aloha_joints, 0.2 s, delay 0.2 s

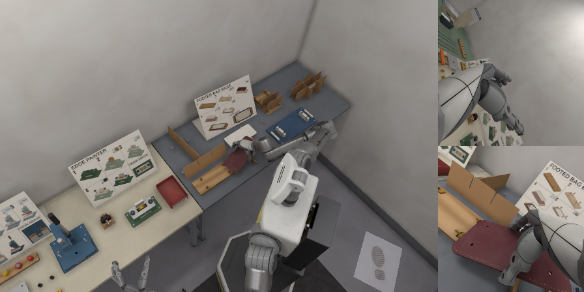R joints -30 69 -21 133 0 -49 83, 370 -421 74, 8 11 -99, 96 -29 4, 104, tips 8 -14 130, 25 104 137, 7 115 134, -12 115 131. L joints -20 56 29 134 64 -18 103, 508 451 488, 56 -81 17, -82 -57 2, 104, tips 9 10 133, 25 -112 135, 7 -113 135, -11 -113 131. Torso joints 806. Base. Camera 141 593 1735, 19 -51 -84, -91 -41 4
[-0.356, 0.981, 0.504, 2.338, 1.120, -0.307, 1.794, 1.00, 0.009, 0.010, 0.133, 0.025, -0.112, 0.135, 0.007, -0.113, 0.135, -0.011, -0.113, 0.131, -0.520, 1.204, -0.367, 2.329, -0.006, -0.859, 1.449, 1.00, 0.008, -0.014, 0.130, 0.025, 0.104, 0.137, 0.007, 0.115, 0.134, -0.012, 0.115, 0.131, 0.806, 0.000, 0.000, 0.000]

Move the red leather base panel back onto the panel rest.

[-0.353, 0.980, 0.504, 2.338, 1.118, -0.310, 1.796, 1.00, 0.009, 0.010, 0.133, 0.025, -0.112, 0.135, 0.007, -0.113, 0.135, -0.011, -0.113, 0.131, -0.779, 1.101, -0.159, 2.195, -0.092, -0.645, 1.503, 0.89, 0.005, -0.004, 0.131, 0.024, 0.102, 0.137, 0.006, 0.108, 0.135, -0.010, 0.108, 0.132, 0.806, 0.000, 0.000, 0.000]
